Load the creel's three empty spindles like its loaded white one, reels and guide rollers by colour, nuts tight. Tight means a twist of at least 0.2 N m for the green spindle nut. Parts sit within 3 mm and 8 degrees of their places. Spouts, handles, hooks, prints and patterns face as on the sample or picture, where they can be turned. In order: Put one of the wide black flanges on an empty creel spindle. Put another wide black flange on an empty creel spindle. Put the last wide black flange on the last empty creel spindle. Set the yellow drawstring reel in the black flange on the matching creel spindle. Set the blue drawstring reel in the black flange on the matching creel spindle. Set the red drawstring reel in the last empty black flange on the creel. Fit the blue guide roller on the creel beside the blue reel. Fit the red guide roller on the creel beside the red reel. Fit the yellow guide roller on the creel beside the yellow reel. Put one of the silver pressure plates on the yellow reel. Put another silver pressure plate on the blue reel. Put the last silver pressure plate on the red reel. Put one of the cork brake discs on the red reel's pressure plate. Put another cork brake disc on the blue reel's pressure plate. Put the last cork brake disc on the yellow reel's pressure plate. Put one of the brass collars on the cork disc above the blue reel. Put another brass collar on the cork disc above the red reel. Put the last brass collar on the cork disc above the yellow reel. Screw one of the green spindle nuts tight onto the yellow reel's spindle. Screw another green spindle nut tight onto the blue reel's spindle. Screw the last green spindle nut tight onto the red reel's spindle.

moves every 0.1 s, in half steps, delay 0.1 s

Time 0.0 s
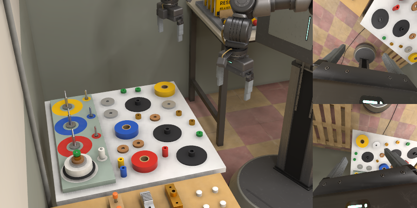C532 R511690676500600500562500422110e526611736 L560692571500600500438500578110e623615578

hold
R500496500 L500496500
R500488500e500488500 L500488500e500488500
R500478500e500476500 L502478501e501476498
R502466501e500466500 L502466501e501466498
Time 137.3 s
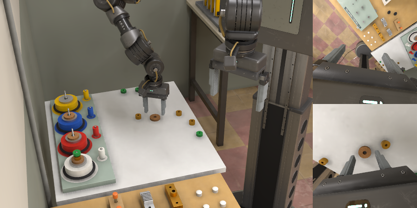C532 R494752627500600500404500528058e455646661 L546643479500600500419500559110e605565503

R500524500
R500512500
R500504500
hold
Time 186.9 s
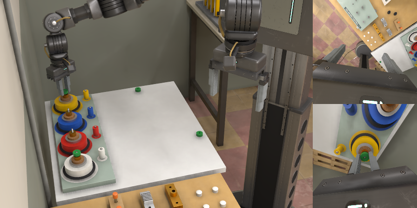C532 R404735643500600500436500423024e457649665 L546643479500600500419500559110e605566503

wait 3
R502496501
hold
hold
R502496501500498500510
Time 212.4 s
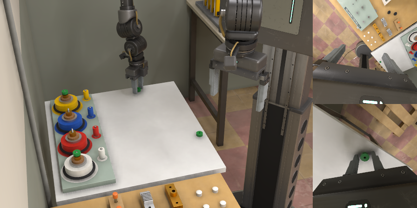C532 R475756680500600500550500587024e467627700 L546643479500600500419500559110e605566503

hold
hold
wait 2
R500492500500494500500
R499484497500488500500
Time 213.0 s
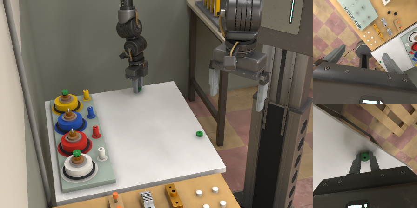C532 R475756680500600500549500587024e467627700 L546643479500600500419500559110e605566503

R493478492500478500500
R487472486500468500500
R480470477501464498500
R473472468501464498500
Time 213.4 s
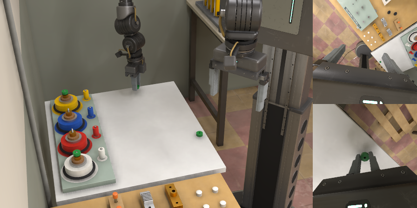C532 R473751677500600500532500595024e467623701 L546643480500600500419500559110e605566503

R467474463500464500500
R465478462500462500500
R466480460500462500500
R465482458500464500500
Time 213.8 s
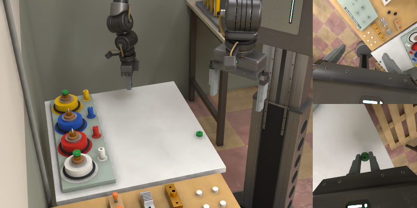C532 R465745669500600500501500600024e466621700 L546643479500600500419500559110e605566503

R464486457500464500500
R463486459500464500500
R463486459500464500500
R463486459500464500500
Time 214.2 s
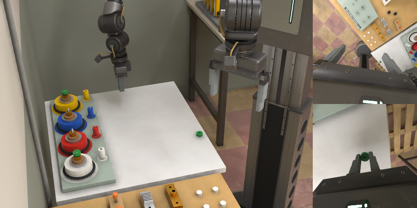C532 R457742660500600500474500596024e465624698 L546643479500600500419500559110e605565503

R464488457500464500500
R465486458500464500500
R465486458500464500500
R463486459500464500500
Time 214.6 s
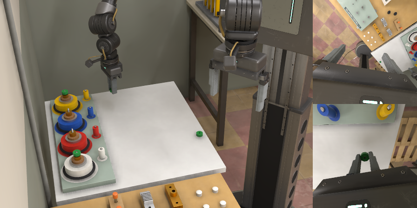C532 R449739650500600500448500586024e463629694 L546643480500600500419500559110e605565503

R463488459500464500500e487514473
R464486457500464500500
R464486457500464500500
R465488459500464500500
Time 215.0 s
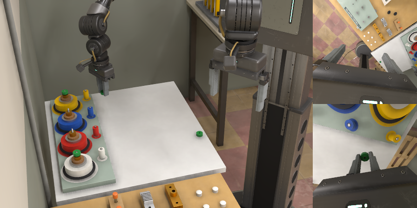C532 R442737642500600500429500571024e461631689 L546643480500600500419500559110e605566503

R463486459500464500500
R465486459500464500500
R465486458500462500500
R465486458500464500500
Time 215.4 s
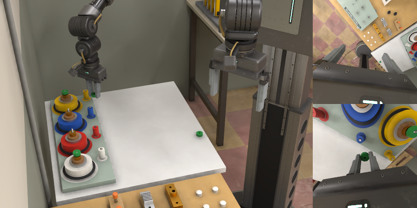C532 R433734632501600500411500545024e457636680 L546643480500600500419500559110e605566503

R465486459499464502500
R463486459499464502500
R464488457500464500500
R465488458500464500500
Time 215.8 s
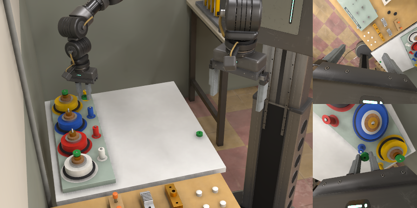C532 R425731623500600500402501520024e455638670 L546643480500600500419500559110e605566503

R465488459502464501500
R465490459502462501500
R468492461500462500500
R472494468499464502500
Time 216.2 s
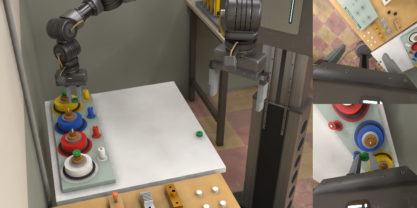C532 R418729616500600500400500495024e453639661 L546643479500600500419500559110e605566503

R477498475499464502500
R484502483500466500500e495490466
R490504488500472500500
R493504492499480502500
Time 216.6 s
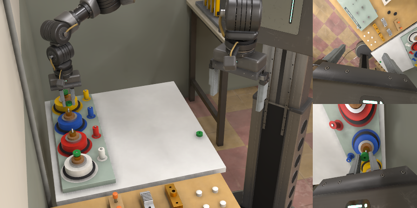C532 R413729610500600500405500468024e452638651 L546643479500600500419500559110e605565503

R497504496500488500500
hold
hold
hold
R502504501
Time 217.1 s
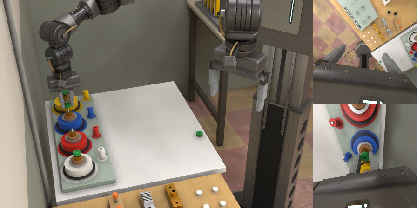C532 R413729610500600500407500463024e452638650 L546643479500600500419500559110e605565503

R502508501
R502514501
R500520500
R500520500
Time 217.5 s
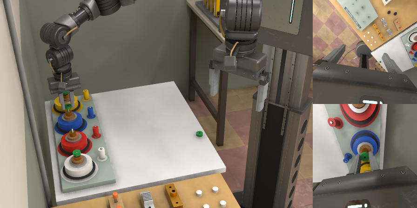C532 R413732610500600500407500463024e452640649 L546643479500600500419500559110e605565503

R500514500
R500506500
hold
hold
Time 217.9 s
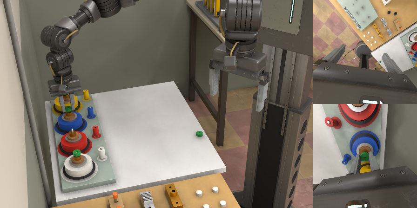C532 R413734610500600500407500463024e452640649 L546643479500600500419500559110e605565503

hold
R502504501500544500500
R502504501500590500500
R500504500500608500500
R501504498500608500500
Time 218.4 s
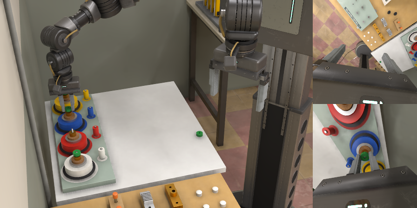C532 R413734610500600500400500494024e452642649 L546643479500600500419500559110e605565503

R501502498500610500500
R501502498500610500500
R500502500500610500500
R500502500500610500500
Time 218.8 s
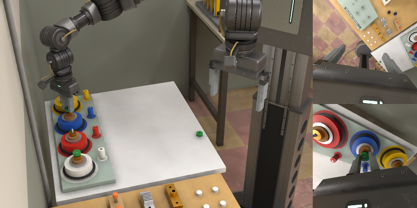C532 R413734610500600500434500575024e453645649 L546643480500600500419500559110e605565503

R500502500500610500500e501506498
R500502500500610500500
R500502500500610500500e498500499
R500502500500608500500
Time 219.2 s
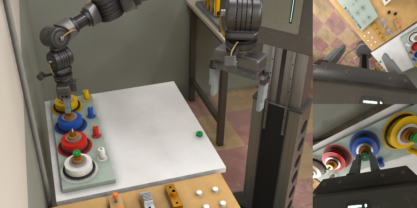C532 R413734610500600500510500599024e454646650 L546643480500600500419500559110e605565503

R500502500501608498500e500500496
R500502500501610498500
R500502500502610501500e499498497
R500502500502608501500
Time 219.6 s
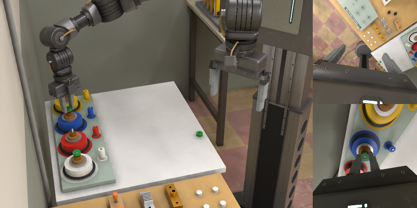C532 R413734610500600499573500569024e454646649 L547643479500600500419500559110e605565503

R500502500500608500500e498498499
R500502500500608500500
R500502500501610498500e500498496
R500502500500608500500
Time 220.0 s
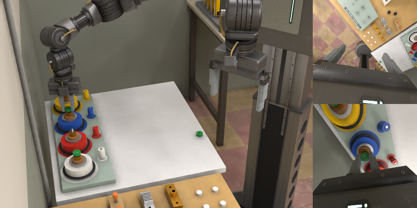C532 R413734610500600500599500484024e454646649 L546643479500600500419500559110e605566503

R500502500500608500500e500500500
R502502501500608500500
R502502501500610500500e496498498
R502502501501608498500
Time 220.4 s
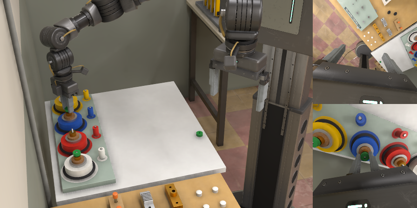C532 R413734610500600500564500424024e454646650 L546643479500600500419500559110e605565503

R502502501500608500500e498500499
R502502501500608500500
R502502501500610500500
R502502501500602500500
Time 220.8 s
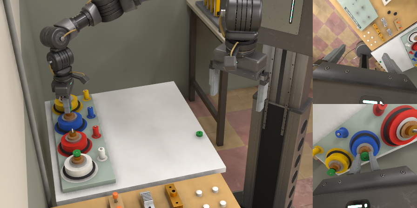C532 R413734610500600500478500402024e454647650 L546643479500600500419500559110e605566503

R502502501500562500500
R502502501500522500500
hold
hold
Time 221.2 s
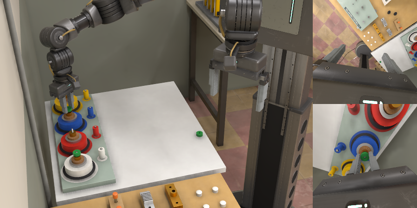C532 R413734610500600500443500418024e454648650 L546643479500600500419500559110e605566503

R502502501501496498510
R502502501501486498509
R502502501500450500500
R500500500500412500500
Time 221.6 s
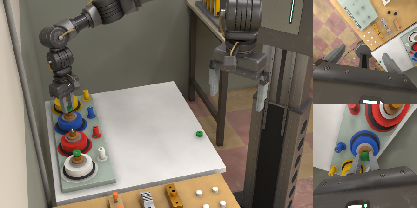C532 R413735610500600500450500413033e454648650 L546643479500600500419500559110e605566503

R500498500500396500500
R501498498500392500500
R501500498498390499500e494482499
R500500500498392499500
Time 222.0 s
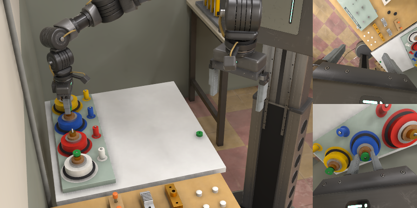C532 R413735610500600500515500401033e454646649 L546643480500600500419500559110e605566503

R499498502500392500500
R500498500500392500500
R500500500500394500500
R500500500500392500500
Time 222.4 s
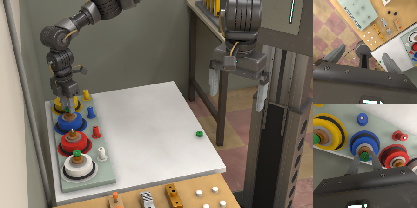C532 R413734610500600500582500443033e453643649 L546643479500600500419500559110e605566503

R502500501500392500500
R502500501500392500500
R500500500500392500500
R500500500500392500500e495480493
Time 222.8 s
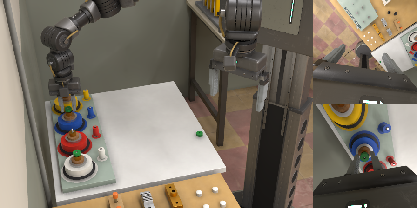C532 R413735610500600500595500530033e452640649 L546643479500600500419500559110e605566503

R501500498498392499500
R500498500498394499500
R500498500499394502500
R500500500499392502500
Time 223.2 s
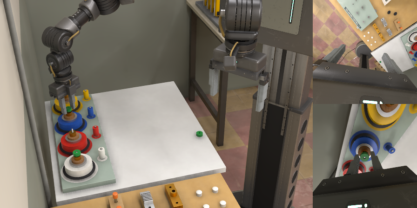C532 R413735610500600500544500590033e451636648 L546643479500600500419500559110e605566503

R500500500500392500500
R500500500500392500500
R501500498500392500500
R502500501500392500500
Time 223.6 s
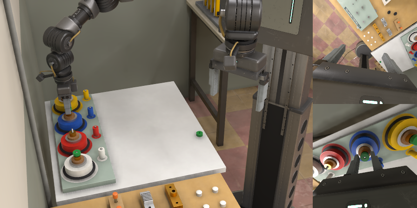C532 R413735610500600500465500594033e451633647 L546643480500600500419500559110e605566503

R500500500500392500500
R499500502500392500500e499478493
R500498500498392499500
R500498500500392500500
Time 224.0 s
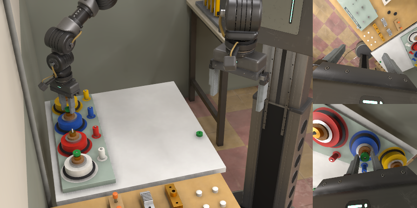C532 R413735610500600500408500539033e450630645 L546643479500600500419500559110e605566503

R502500501500394500500
R501500498500400500500e500494496
R500500500500436500500
hold
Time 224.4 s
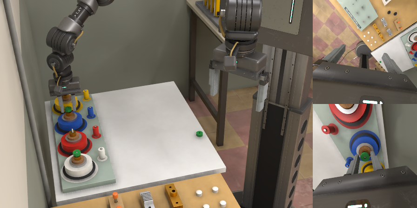C532 R413735610500600500406500467033e450628644 L546643479500600500419500559110e605565503

hold
R501498498500500500500
hold
R502500501500500500479
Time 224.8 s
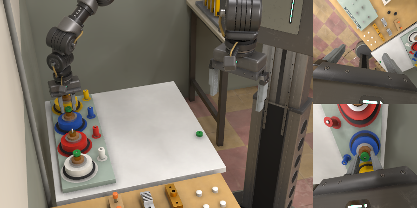C532 R413735610500600500407500463033e450628644 L546643480500600500419500559110e605565503

R502500501500504500500
R500500500500512500500
R502500501500548500500
R502500501500588500500
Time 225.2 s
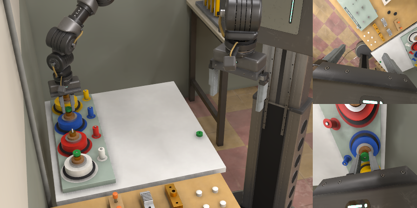C532 R413735610500600500402500478024e450629645 L546643479500600500419500559110e605565503

R502500501500604500500
R502500501500608500500
R502500501500608500500
R502500501500608500500
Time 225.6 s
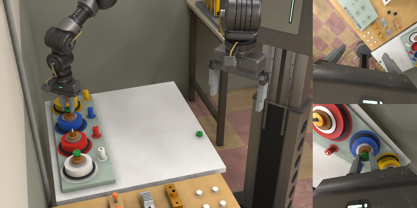C532 R413735610500600500416500554024e450632646 L546643479500600500419500559110e605565503

R502500501500608500500
R502500501500608500500
R502500501500608500500
R502500501500608500500
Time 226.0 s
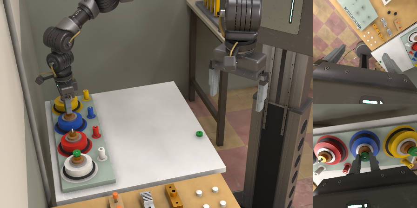C532 R413735610500600500482500598024e451636648 L546643479500600500419500559110e605565503

R502500501500608500500
R502498501500608500500
R502498501501608498500
R502498501501606498500
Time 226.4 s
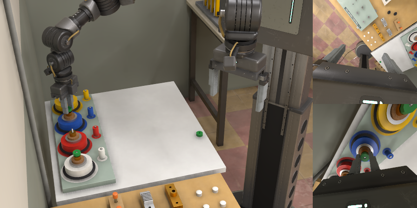C532 R413735610500600499550501586024e452638649 L546643479500600500419500559110e605565503

R502498501502608501500e501508498
R502498501502608501500
R502498501500608500500
R502498501500608500500
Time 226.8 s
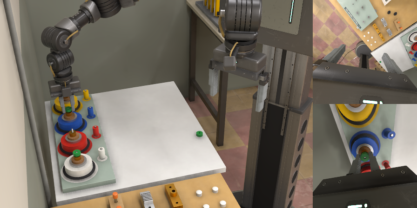C532 R413735610500600500599500514024e452641649 L546643479500600500419500559110e605566503

R502498501501608498500
R502498501500608500500
R502498501500608500500
R502498501500608500500
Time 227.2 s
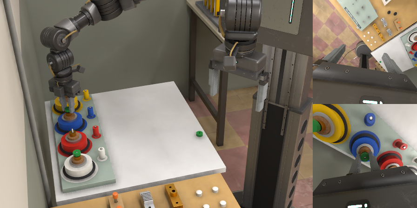C532 R413735610500600500578500437024e453645649 L546643479500600500419500559110e605565503

R502498501500608500500
R502498501500608500500
R502498501500608500500e501506498
R502498501500608500500
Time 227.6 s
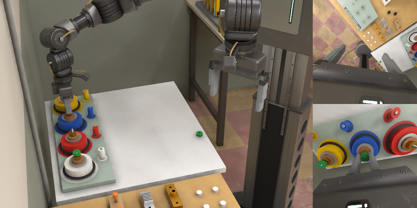C532 R413735610500600500509500400024e454647649 L546643479500600500419500559110e605565503

R502498501500608500500
R502498501500600500500
R502498501500564500500
hold
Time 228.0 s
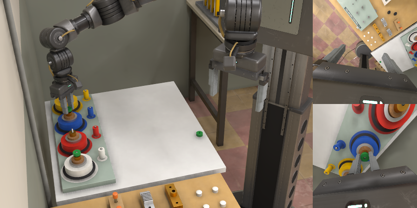C532 R413735610500600500445500417024e455649649 L546643479500600500419500559110e605565503

hold
R502498501500500500500
R502498501500500500510
R502498501500498500509
R502498501500488500500
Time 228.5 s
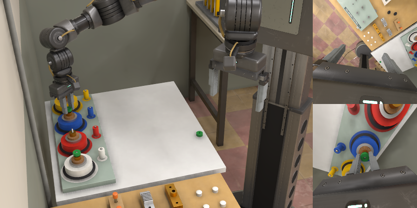C532 R413735610500600500443500417030e455649649 L546643479500600500419500559110e605565503

R501498498500450500500
R501498498500412500500
R500500500500396500500
R500500500500392500500
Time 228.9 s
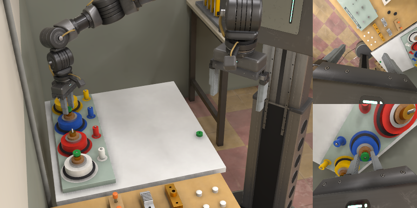C532 R413735610500600500485500401033e454648649 L546643479500600500419500559110e605565503

R500498500500392500500
R500498500500392500500
R501500498498392499500e493482496
R500500500500392500500
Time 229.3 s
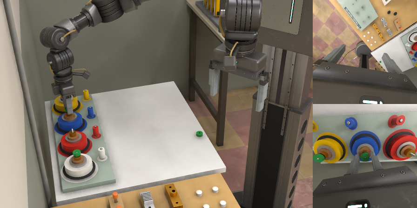C532 R413735610500600500561500421033e453645649 L546643480500600500419500559110e605565503

R500498500500392500500
R502498501500394500500
R500500500500394500500
R500500500500392500500
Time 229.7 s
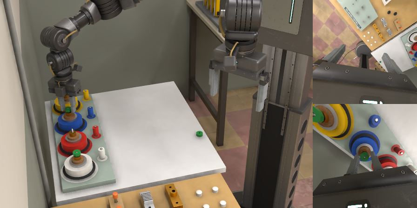C532 R413735610500600500598500480033e453642649 L546643479500600500419500559110e605565503

R500498500500392500500
R500498500500392500500
R500500500500394500500
R500500500498392499500
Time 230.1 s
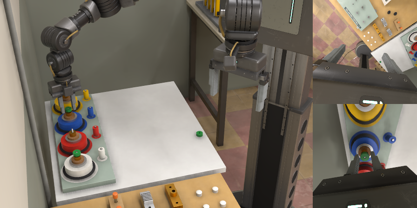C532 R413735610500600500576500565033e452639648 L546643479500600500419500559110e605565503

R502498501500392500500e495480497
R502498501500392500500
R500500500500392500500
R500500500500394500500
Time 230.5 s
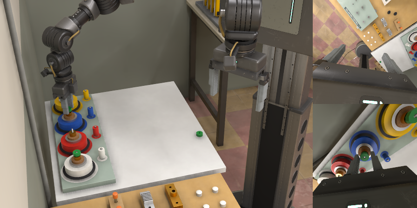C532 R413735610500600500505500600033e451636648 L546643479500600500419500559110e605565503

R501498498498392499500
R500498500498392499500
R500500500500392500500
R500500500500392500500
